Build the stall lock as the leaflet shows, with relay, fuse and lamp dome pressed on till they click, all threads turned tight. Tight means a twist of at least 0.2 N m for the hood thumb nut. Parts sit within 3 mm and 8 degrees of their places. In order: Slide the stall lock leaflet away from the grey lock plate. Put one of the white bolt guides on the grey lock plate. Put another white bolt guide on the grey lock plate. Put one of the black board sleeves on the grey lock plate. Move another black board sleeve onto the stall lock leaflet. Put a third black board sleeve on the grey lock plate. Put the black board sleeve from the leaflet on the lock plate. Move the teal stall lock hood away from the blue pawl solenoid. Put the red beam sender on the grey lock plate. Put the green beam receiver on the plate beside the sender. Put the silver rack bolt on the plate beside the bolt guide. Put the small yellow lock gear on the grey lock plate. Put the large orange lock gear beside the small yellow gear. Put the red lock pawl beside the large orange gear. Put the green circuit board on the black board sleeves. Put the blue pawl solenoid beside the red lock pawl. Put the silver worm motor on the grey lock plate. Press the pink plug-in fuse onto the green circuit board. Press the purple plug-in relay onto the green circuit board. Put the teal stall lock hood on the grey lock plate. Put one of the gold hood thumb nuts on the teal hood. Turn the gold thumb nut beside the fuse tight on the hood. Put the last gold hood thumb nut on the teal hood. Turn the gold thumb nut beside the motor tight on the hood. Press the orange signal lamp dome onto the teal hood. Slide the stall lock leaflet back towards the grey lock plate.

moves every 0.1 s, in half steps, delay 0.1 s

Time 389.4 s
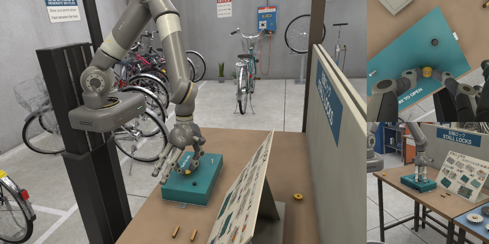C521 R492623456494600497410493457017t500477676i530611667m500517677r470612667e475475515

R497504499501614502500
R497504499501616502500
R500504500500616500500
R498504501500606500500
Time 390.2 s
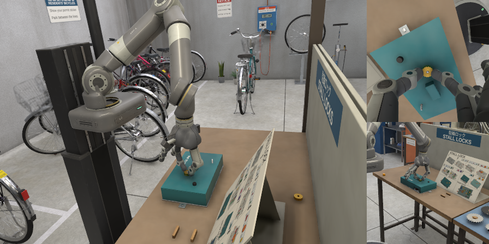C521 R492623456495600505434493575015t500478675i530611667m500517677r470612667e487490528

Rt500503499m500497499
R498502501t500501500m500499500
R498500501502490499500t500499500m500501500
R498500501502450499500t500498500m500502500
R498498501500408500500t500496500m500504500
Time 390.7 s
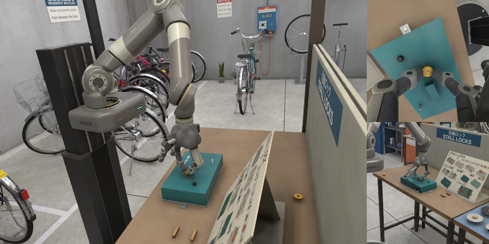C521 R492623456495600505428493569017t500478676i530611667m500518677r470612667e487489527

R498498501500388500500m500503500
R498500501500386500500
R500500500500388500500t500499500i500506496m500503500r500506495
R500500500500388500500i500509493m500503501r500509493
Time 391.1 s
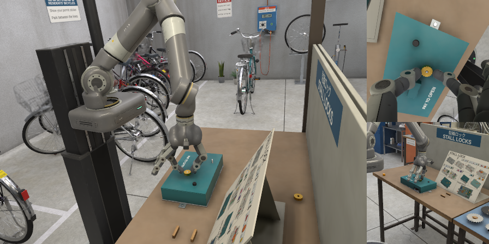C521 R492623456493600500400493493023t500474676i530611667m500521677r470612667e481481521

R500500500500386500500i500510493r500510492
R500500500500388500500i500508494r500508494
R500500500500388500500i500505496m500501500r500505496
R498500501500388500500
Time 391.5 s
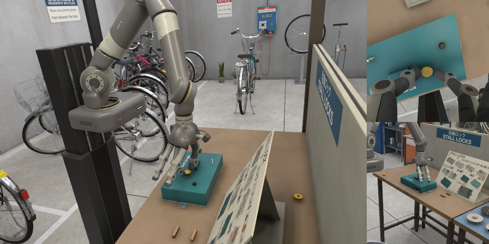C521 R492623456496600494441493419026t500474676i530623659m500523678r470623659e473473512

R498500501500388500500t500499500r500501499
R500500500500388500500i500501499
R500500500500388500500
R498500501500388500500
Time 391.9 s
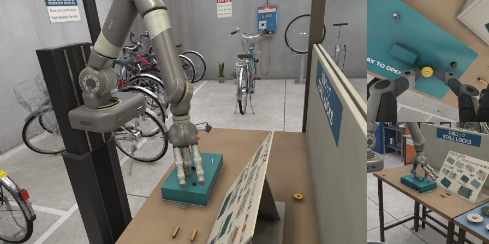C521 R492623456501600493524493403027t500474675i530624657m500524678r470624657e464468501

R499500498502388499500
R499500498503388501500
R499500498501388502500
R500500500500388500500
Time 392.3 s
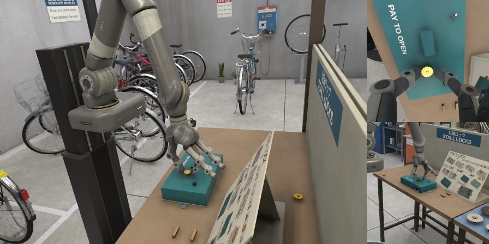C521 R492623456506600497589493456027t500474676i530624657m500524678r470625657e456466489

R500500500502388499500
R499500498502388499500
R499502498502388499500
R500502500500388500500
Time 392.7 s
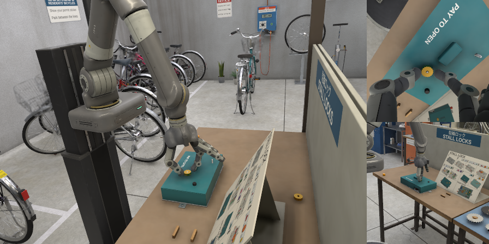C521 R492623456506600503591493540027t500474676i530624657m500524678r470625657e448466478

R500502500500388500500
R500500500500388500500
R500500500500388500500
R500502500501396502500
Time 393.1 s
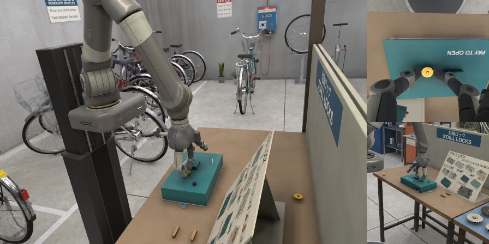C521 R492623457502600506528493596027t500474676i530624657m500524678r470625657e443468469

R502500499500436500500
hold
hold
hold
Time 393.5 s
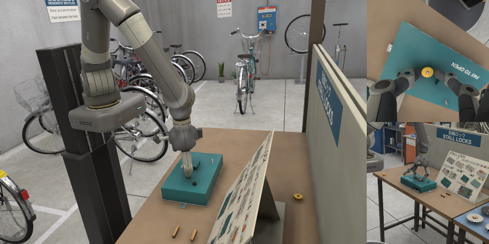C521 R492623456500600507489493599027t500474676i530624657m500524678r470625657e441470465

Rt500503500m500496500
Rt500504500m500495500
hold
Rt500501500m500495500
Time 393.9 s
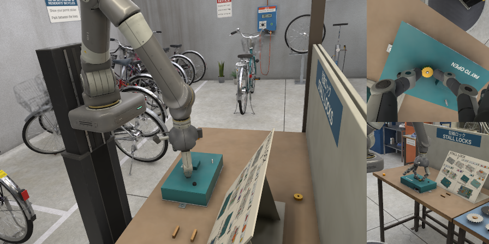C521 R492623456500600507490493599022t500476676i530624657m500521678r470625657e441470465

Rm500499500
Rt500504499i500498502m500494498r500498502
R500502500500508500500t500505498i500494505m500493497r500495504
R500502500500548500500t500506498i500493506m500493497r500494505
R500502500500590500500i500492506r500495504
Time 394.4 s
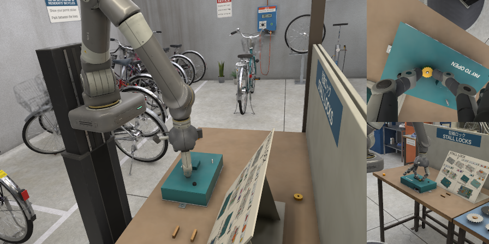C521 R492623456500600507492493599019t500476676i530623659m500519678r470623659e442470465

R498502501500610500500i500493505r500494505
R498502501500614500500t500504499i500494504m500495499r500494505
R500502500500614500500i500496503
R500502500500614500500r500499501e530490543
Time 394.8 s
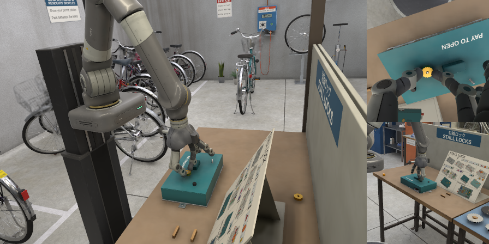C521 R492623456505600505572493569017t500478675i530613666m500518677r470615665e445468471

R500502500500614500500
R500502500500612500500r500502498
R500502500500612500500
R500502500500612500500
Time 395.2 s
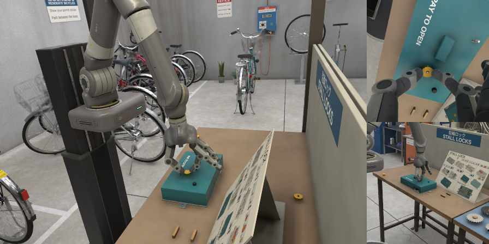C521 R492623456507600499599493490017t500478675i530612667m500518677r470614666e451466481

R500502500500612500500
R500502500498614501500
R500502500498614501500
R501502502500612500500
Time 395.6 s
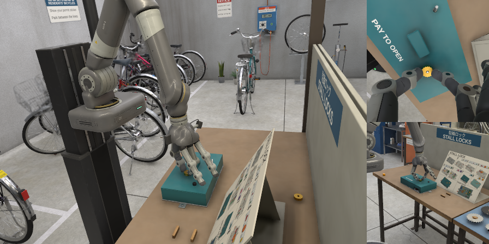C521 R492623456504600494556493418016t500478675i530612667m500517677r470611668e458466492

R500504500500612500500
R500504500501614502500
R500502500499614503500
R500504500498612501500e548532559
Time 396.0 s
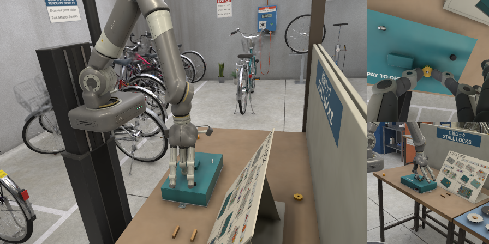C521 R492623456498600494473494404016t500478675i530612667m500517677r470611668e467469503

R500504500498612501500
R499502498500614500500
R499504498500614500500
R499504498500612500500
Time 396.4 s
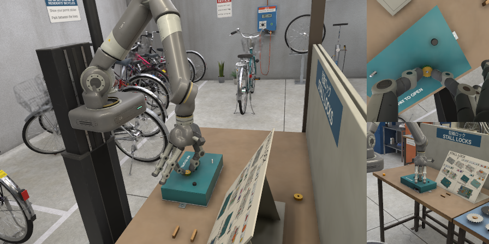C521 R492623457494600497409493458015t500478675i530612667m500517677r470611668e476476515

R499504498501612502500
R499504498501614502500
R499504498500614500500
R499504498500606500500
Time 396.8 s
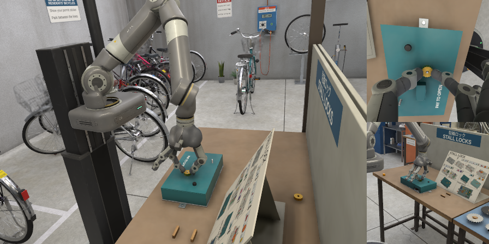C521 R492623456494600503410493542015t500478675i530612667m500517677r470611668e484484523

R500504500500564500500
R500504500501522502500
hold
R498504501500498500500
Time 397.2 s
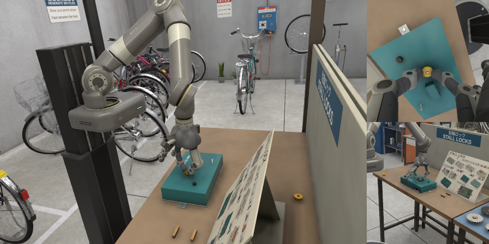C521 R492623456495600505434493575015t500478675i530612667m500517677r470611668e488490527

hold
hold
R498502501t500503499m500497499r500505496
R498500501500490500500t500501500m500499500r500502499
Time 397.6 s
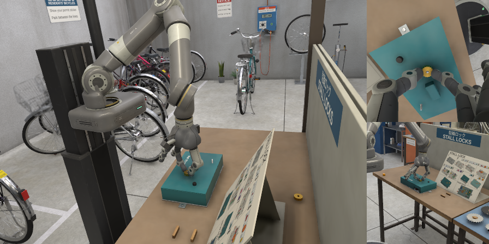C521 R492623456496600505434493574015t500478675i530612667m500517677r470611668e487490527

R498500501500450500500t500499500m500501500r500501500
R498498501501408502500t500498500m500502500
R500498500501388502500t500497500m500504500
R500500500500384500500m500503500
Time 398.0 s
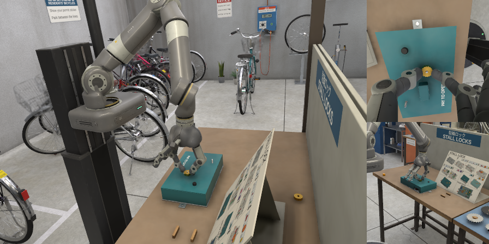C521 R492623456493600503407493536018t500477675i530612667m500518677r470611668e485486525

R500500500500384500500
R500500500500386500500i500504498m500503500r500504497
R500500500500386500500i500506496r500507495
R498500501500386500500i500508494m500503501r500510492
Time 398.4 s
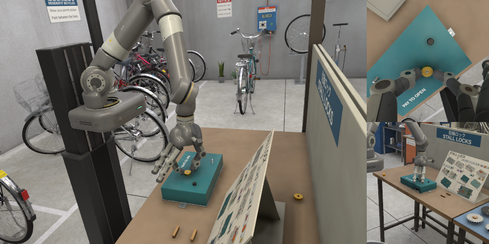C521 R492623456494600497414493450023t500475675i530615665m500521677r470611668e477477517

R498500501500386500500i500505495r500510492
R500500500500386500500t500499501i500508493r500507494
R500500500502386499500i500508493r500505496
R498500501502386499500t500498501i500508493
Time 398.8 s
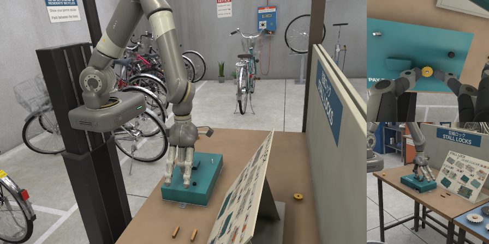C521 R492623456499600493484493402025t500475675i530619662m500523678r470622660e469470507

R497500499500388500500i500505496
R499500498500388500500r500502498
R500500500500386500500
R499500498501386502500
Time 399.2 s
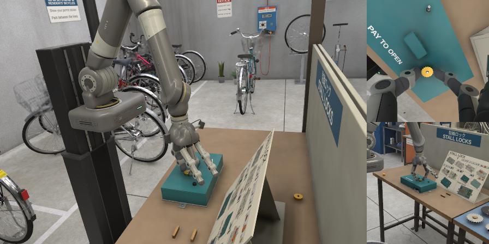C521 R492623456505600494565493425027t500474676i530624657m500523678r470624658e460466495

R499500498503386501500
R500500500502386499500
R500500500502386499500
R500500500500388500500
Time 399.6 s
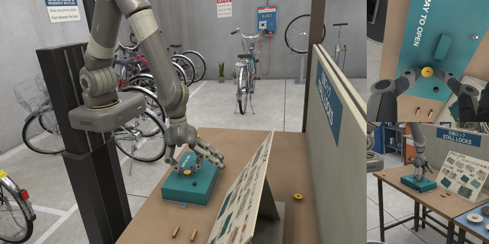C521 R492623457507600500600493503027t500474676i530625657m500523678r470624657e452466483

R501502497500388500500
R500502500500386500500
R500502500503386501500
R500500500501386502500
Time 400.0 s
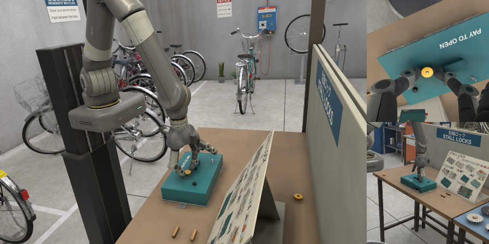C521 R492623457504600505561493579027t500474676i530625657m500523678r470625657e446467473

R500500500500386500500
R500500500500394500500e489512476
R500502500500436500500
R500502500500478500500
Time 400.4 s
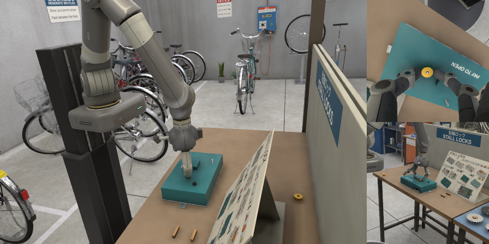C521 R492624457499600507485493599027t500474676i530625657m500523678r470625657e442470465

hold
hold
Rt500505500m500496500
Rm500495500
Rt500506500m500495500
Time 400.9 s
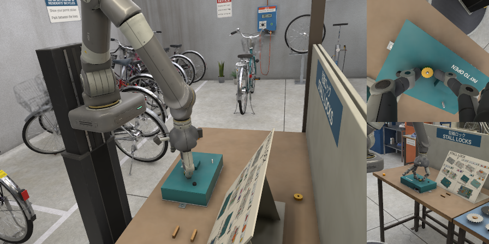C521 R492624456499600506482493598026t500474676i530625657m500523678r470625657e442471465

Rt500500499m500495500
Rt500504498i500499501m500495498r500499501
Rt500508497i500495504m500489496r500494505
R500500500500508500500t500507498i500493506m500492497r500493506
R500500500500550500500i500493506m500494498r500492506
